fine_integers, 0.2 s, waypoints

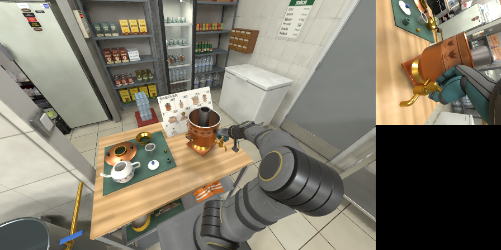R 378 -255 1028, 19 -30 -93, 90 43 4, 13, tips 13 26 105, 17 52 105, 4 52 105. Base. Camera 16 123 1559, 68 -31 -66, -42 -91 0
37840,-25537,102807,15000,23711,-2238,1333,1328,2621,10467,1726,5207,10505,380,5221,10512,0,0,0

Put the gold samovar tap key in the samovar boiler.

37837,-25523,102826,14999,23710,-2237,1730,1338,2394,10466,1725,5428,10506,382,5459,10518,5,15,0
